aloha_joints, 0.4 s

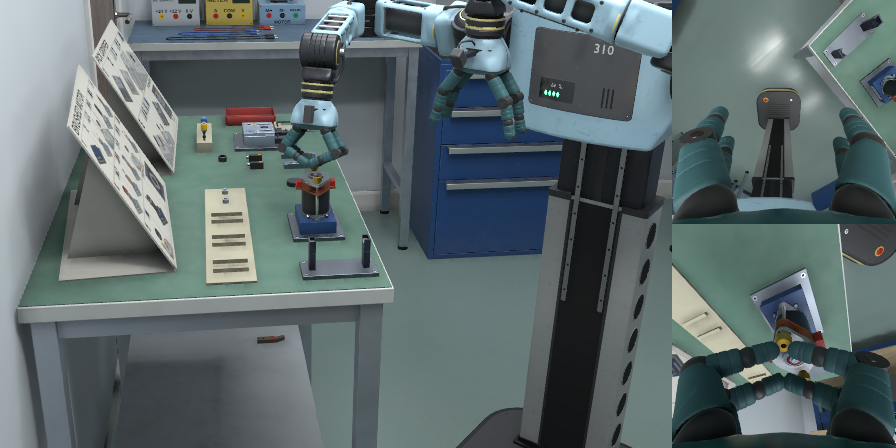R joints 66 97 -69 122 -91 72 94, 407 -386 110, 23 9 -97, -37 93 0, 6, tips 18 -11 107, 19 11 108, -19 6 108, -19 -6 108. L joints 107 6 -80 83 -74 103 -9, 408 -51 273, 0 0 -100, 0 -100 0, 112, tips 19 66 131, 19 -66 131, -19 -66 131, -19 66 131. Torso joints 746. Base. Camera 1591 555 657, -74 -55 -40, -60 80 2
[1.861, 0.099, -1.396, 1.454, -1.299, 1.800, -0.160, 1.00, 0.019, 0.066, 0.131, 0.019, -0.066, 0.131, -0.019, -0.066, 0.131, -0.019, 0.066, 0.131, 1.149, 1.687, -1.205, 2.130, -1.583, 1.249, 1.648, 0.05, 0.018, -0.011, 0.107, 0.019, 0.011, 0.108, -0.019, 0.006, 0.108, -0.019, -0.006, 0.108, 0.746, 0.000, 0.000, 0.000]

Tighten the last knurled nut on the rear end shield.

[1.862, 0.096, -1.397, 1.449, -1.300, 1.801, -0.161, 1.00, 0.019, 0.066, 0.131, 0.019, -0.066, 0.131, -0.019, -0.066, 0.131, -0.019, 0.066, 0.131, 1.110, 1.646, -1.176, 2.183, -1.807, 1.361, 2.626, 0.02, 0.018, -0.011, 0.107, 0.019, 0.008, 0.107, -0.019, 0.004, 0.106, -0.019, -0.004, 0.106, 0.746, 0.000, 0.000, 0.000]
